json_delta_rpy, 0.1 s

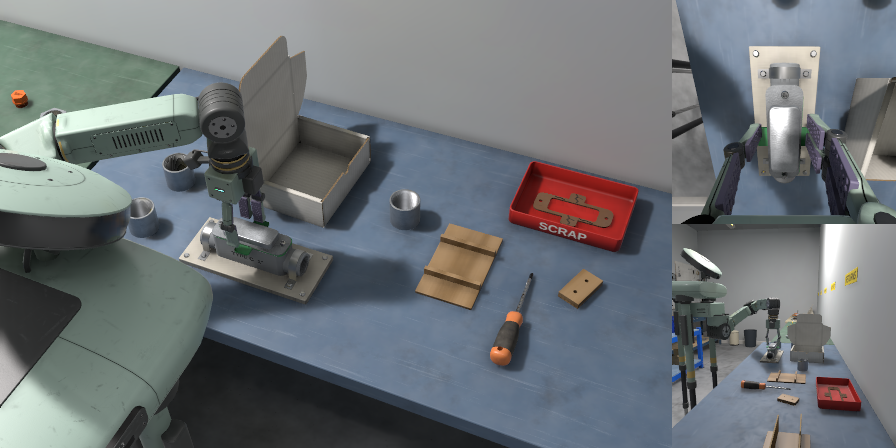R 570 26 90, 0 -1 -100, 100 0 0, 56. Base. Camera -342 -640 1249, 61 32 -72, 43 -90 -5

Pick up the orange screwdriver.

{"arm": {"position": {"x": 0.1, "y": -0.1, "z": 10.0}, "rotation": {"roll": 0.4, "pitch": 0.5, "yaw": 0.0}}}
